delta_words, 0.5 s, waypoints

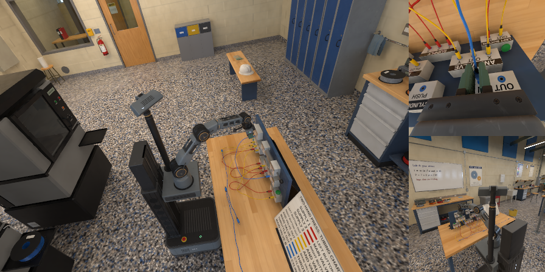R 196 1073 1180, 22 98 2, -10 0 100, 12. Base. Camera 1327, -10 65 75, 99 15 0

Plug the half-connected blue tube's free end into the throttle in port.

R right 19 away 5 tipaway 0 close 12 B500500500
